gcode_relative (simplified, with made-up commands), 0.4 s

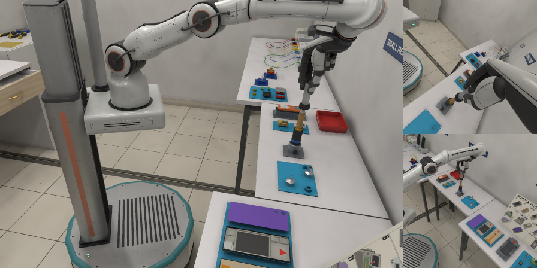R 647 -283 269, 0 2 -100, 13 99 2, 12, tips 21 50 177, 34 83 179, 9 83 178, -14 61 79, -31 60 72. Camera 97 -1083 621, 20 83 -52, 98 -21 3

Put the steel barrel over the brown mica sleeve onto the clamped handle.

G91 G1 X0.4 Y0.8 Z-19.2 A0.5 B0.2 C0.0 S0.0
